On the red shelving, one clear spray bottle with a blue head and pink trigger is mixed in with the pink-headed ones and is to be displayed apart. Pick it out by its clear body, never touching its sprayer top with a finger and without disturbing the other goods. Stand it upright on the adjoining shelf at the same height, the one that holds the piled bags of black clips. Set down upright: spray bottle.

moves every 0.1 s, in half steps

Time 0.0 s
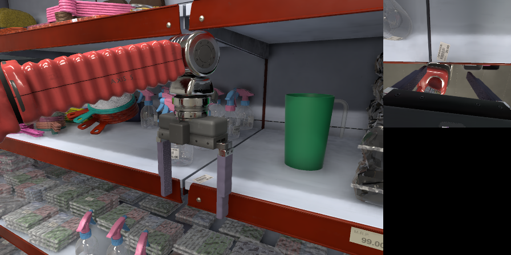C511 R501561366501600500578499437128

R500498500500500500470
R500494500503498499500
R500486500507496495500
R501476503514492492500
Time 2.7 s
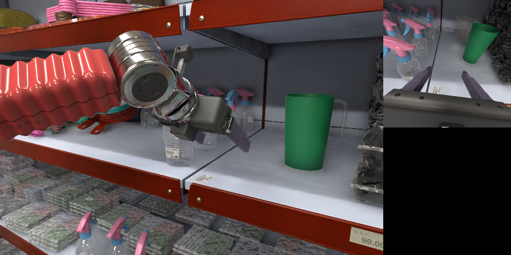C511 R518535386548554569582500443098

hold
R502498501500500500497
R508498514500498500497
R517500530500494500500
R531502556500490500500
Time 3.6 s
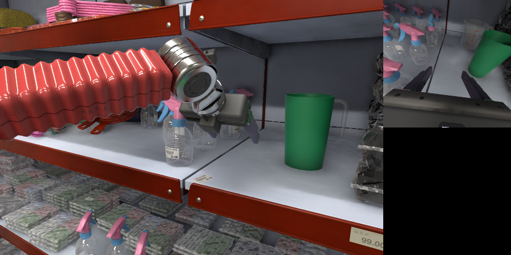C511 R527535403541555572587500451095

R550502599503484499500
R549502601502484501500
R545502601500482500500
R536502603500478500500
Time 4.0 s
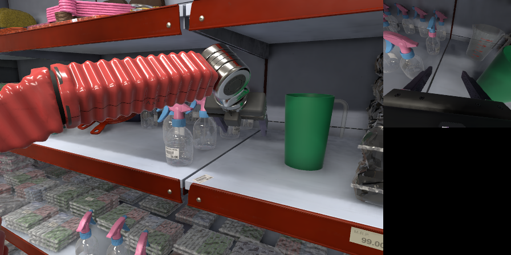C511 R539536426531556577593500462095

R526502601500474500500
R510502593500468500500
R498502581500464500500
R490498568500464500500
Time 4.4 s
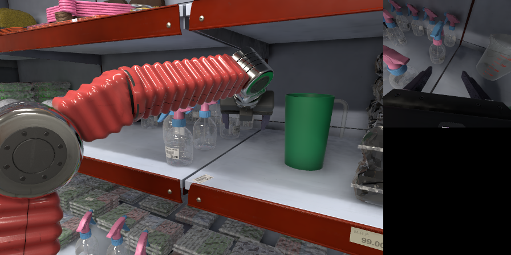C511 R542537445514557581598500483095

R485498556500464500500
R481496542498466499500
R481496533497470501500
R486494522499478502500
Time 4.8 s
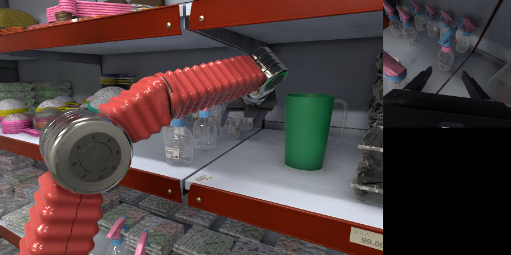C511 R539537454497558581600500504095

R489496515500484500500
R494496506500490500500
R498498503500496500500
hold
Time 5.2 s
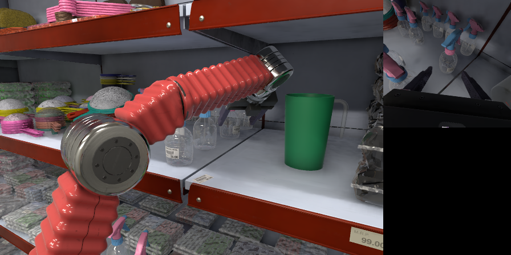C511 R537537456489559580599500514095

hold
R501502510500504500500
R503506523500506500500
R500512541
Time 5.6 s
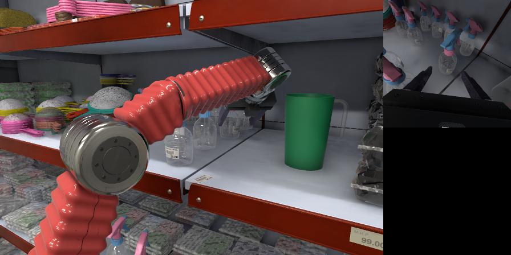C511 R538538458490559580599500512095

R496514557498498499495
R488516567500492500500
R483518566503492499500
R486518554509498500500
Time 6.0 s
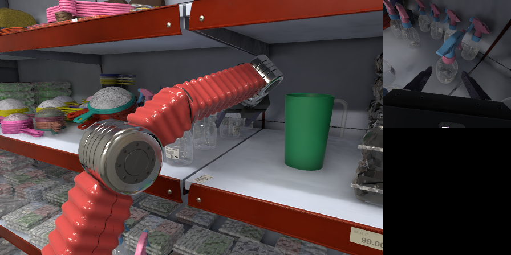C511 R536542471488559580599500515092

R489516540511504501495
R495514525511506501495
R498510515509506500495
R500502504506504501495
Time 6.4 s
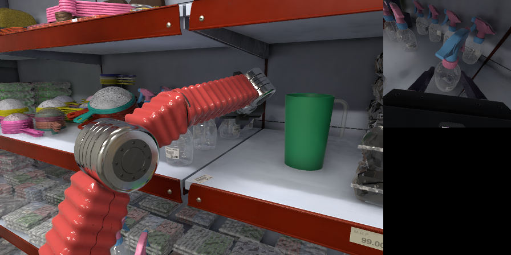C511 R535545477490553584599500512082

R500500500502502501495
R500498500500500500495
R500498500500500500495
R498498499500500500495
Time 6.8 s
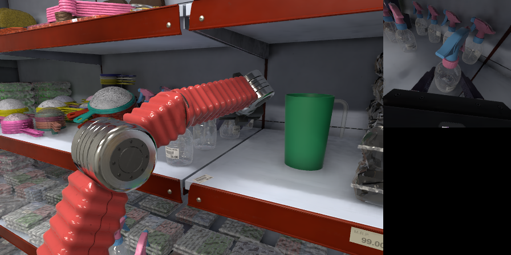C511 R535545478490553584599500512072

R498498499500500500495
R498496499500500500495
hold
R501496498500500500495
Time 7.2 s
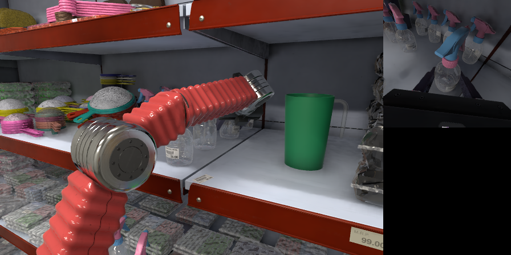C511 R534545478490553584599500512068

R501498498500500500495
R500498500500500500505
R500498500500500500505
R498496499500500500505
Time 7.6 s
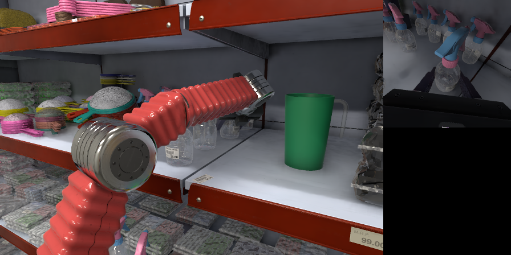C511 R535545478490553584599500512066

hold
R498498499500500500505
R500498500
hold
R505488496500500500505
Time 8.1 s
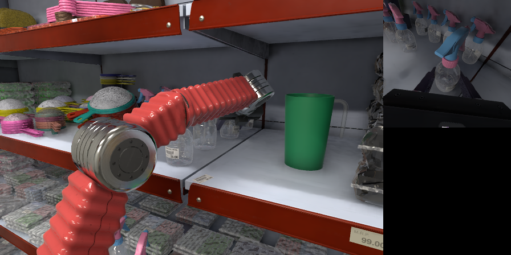C511 R535545478490553584599500512065

R511476488500502500500
R520462468500508500500
R529454443501514498500
R530456418501520498500
